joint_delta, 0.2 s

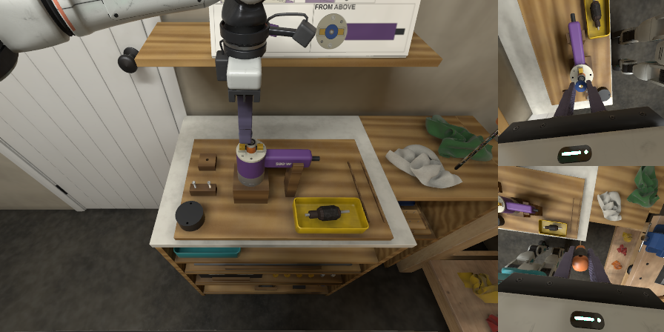R joints 128 64 -97 96 110 -115 -145, 403 -374 391, 0 0 -100, 0 -100 0, 33. L joints 101 9 -93 76 100 -92 -24, 492 7 237, 0 1 -100, -100 1 0, 28. Torso joints 401. Base. Head 0 52. Camera 145 0 563, 62 0 -79, 0 -100 0

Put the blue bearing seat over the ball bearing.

R500499500500501500501468 L491487500497493509510490 B500500500 E500499
